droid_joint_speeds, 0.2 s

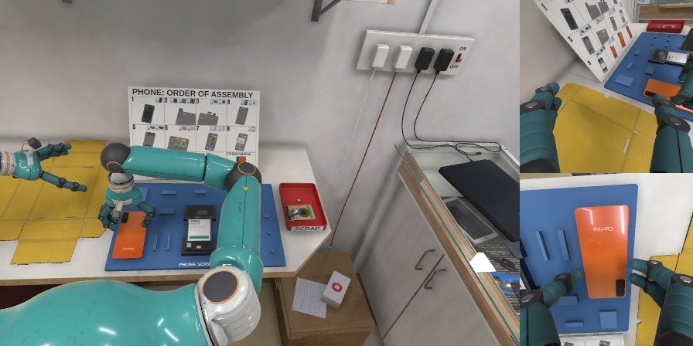R joints 107 42 -65 104 92 -97 0, 450 -19 55, 0 1 -100, 9 100 1, 63, tips 0 -41 140, 12 39 141, -12 39 141. L joints 91 84 -60 110 -65 32 -125, 580 127 155, 43 -75 -50, -90 -40 -18, 126, tips 0 75 145, 12 -74 147, -12 -74 147. Torso joints 403. Base. Camera -247 -166 849, 73 -21 -65, -19 -98 11

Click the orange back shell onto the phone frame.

[0.01, 0.01, -0.10, 0.01, -0.01, 0.10, 0.00, 0.50, 0.000, 0.000, 0.000, 0.000, 0.000, 0.000, 0.000, 0.000, 0.000, 0.00, 0.00, 0.00, 0.00, 0.00, 0.00, 0.00, 0.00, 0.000, 0.000, 0.000, 0.000, 0.000, 0.000, 0.000, 0.000, 0.000, -0.001, 0.000, 0.000, 0.00]
